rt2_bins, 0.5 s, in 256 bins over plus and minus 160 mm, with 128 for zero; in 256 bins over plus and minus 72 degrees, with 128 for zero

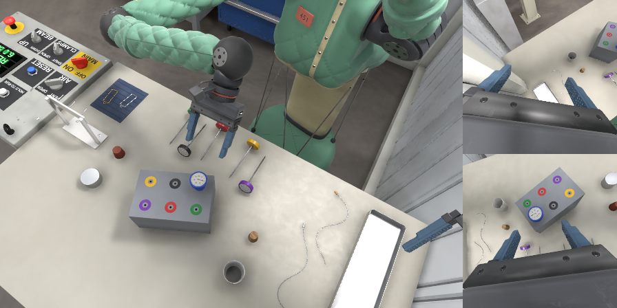R 695 55 220, 59 14 -80, 21 -98 -2, 84. L 690 537 373, 71 -21 -67, -51 -81 -28, 110. Camera 932 337 834, -37 -31 -88, -67 74 2

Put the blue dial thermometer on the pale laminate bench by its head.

0 147 143 106 126 128 126 60 128 128 128 128 128 128 0
